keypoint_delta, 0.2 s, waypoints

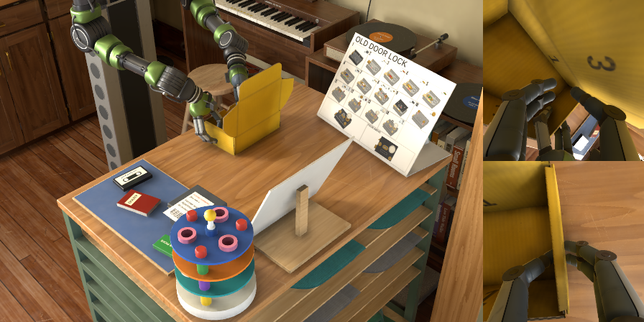R -130 1134 1634, 30 90 -31, -71 0 -70, 3, tips 0 -13 142, 12 7 144, -12 8 145. L -33 1058 1661, 11 85 -52, 4 -52 -85, 22, tips 0 19 145, 12 -19 147, -12 -20 147. Base. Camera 1160, -2 60 80, 100 4 0

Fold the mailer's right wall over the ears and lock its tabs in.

R501503500496500498502500504t500514494i500483491m500483491 L487492483479457459488478454t500500500i500500500m500500500 B500500500
